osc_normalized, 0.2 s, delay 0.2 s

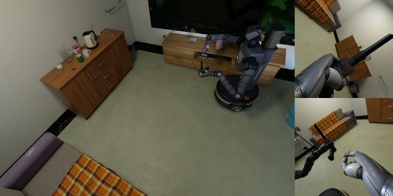R 440 -152 726, -48 72 -49, 87 46 -17, 0, tips 32 78 95, 29 110 122, 5 40 64, -10 37 59, -22 37 55. L 562 148 701, 71 -69 11, -70 -68 21, 15, tips 16 -27 123, 21 -62 124, 5 -52 124, -13 -58 121, -27 -71 109. Base. Camera 764 1589 1961, 22 -60 -77, -97 -17 -15

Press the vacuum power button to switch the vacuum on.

[0.001, 0.006, 0.004, 0.000, 0.000, 0.000, 1.00, 0.000, 0.000, 0.000, 0.000, 0.000, 0.000, 0.000, 0.000, 0.000, 0.000, 0.000, 0.000, 0.000, 0.000, 0.000, 0.000, 0.000, 0.000, 0.000, 0.000, 0.000, 1.00, 0.000, 0.000, 0.000, 0.000, 0.000, 0.000, 0.000, 0.000, 0.000, 0.000, 0.000, 0.000, 0.000, 0.000, 0.000, 0.000, 0.000, 0.190]
